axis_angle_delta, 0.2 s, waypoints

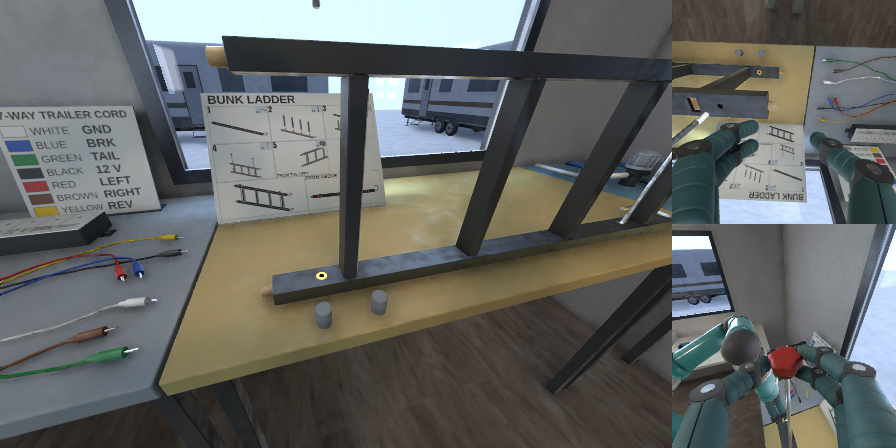R 458 -43 650, 19 94 -28, 98 -20 0, 24, tips 0 -22 145, 12 22 146, -12 17 146. L 452 64 380, 24 0 -97, -6 100 -2, 56, tips 0 37 146, 12 -35 146, -12 -36 146. Base. Head -10 30. Camera 198 -16 269, 85 -15 -50, -17 -98 0

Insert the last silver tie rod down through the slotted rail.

right position: -0.1 -0.1 0.1; rotation: -0.17 -0.98 -0.11 0.5; gripper: 1.0; thumb: 0.0 3.2 -1.7; index: 0.0 -2.6 -1.1; middle: 0.0 -2.6 -1.3
left position: 0.0 0.0 0.0; rotation: -0.22 -0.97 0.06 0.1; gripper: 5.7; thumb: 0.0 0.0 0.0; index: 0.0 -0.1 0.0; middle: 0.0 0.0 0.0
base: 0.0 0.6 -0.2
head: -0.1 -0.3
